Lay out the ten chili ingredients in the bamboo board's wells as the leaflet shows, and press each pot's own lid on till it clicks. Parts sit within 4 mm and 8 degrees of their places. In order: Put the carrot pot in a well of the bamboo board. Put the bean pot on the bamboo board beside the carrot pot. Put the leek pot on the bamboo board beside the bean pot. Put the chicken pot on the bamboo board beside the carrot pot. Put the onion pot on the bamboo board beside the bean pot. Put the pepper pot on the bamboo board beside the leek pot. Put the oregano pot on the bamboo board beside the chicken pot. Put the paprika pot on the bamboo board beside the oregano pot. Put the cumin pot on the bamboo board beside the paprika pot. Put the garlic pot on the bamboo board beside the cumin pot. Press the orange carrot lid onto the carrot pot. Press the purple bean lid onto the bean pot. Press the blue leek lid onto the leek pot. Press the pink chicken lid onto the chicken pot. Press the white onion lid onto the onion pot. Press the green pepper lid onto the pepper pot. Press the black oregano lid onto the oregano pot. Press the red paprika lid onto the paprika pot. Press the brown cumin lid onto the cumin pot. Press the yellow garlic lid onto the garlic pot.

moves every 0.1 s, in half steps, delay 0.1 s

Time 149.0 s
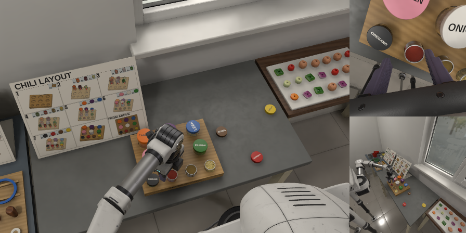C557 R504770368499600500554500584054e459709290

R608502533
R608506533
R606508532
R606510532
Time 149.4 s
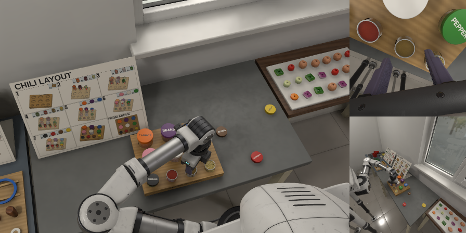C557 R526770375499600500554500584054e460705314

R607510530
R606512532
R604516531
R604518531
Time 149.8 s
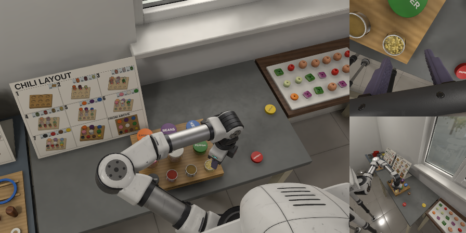C557 R548772381500600500554500584054e469702339

R604520531
R604524531
R600532530
R592538528
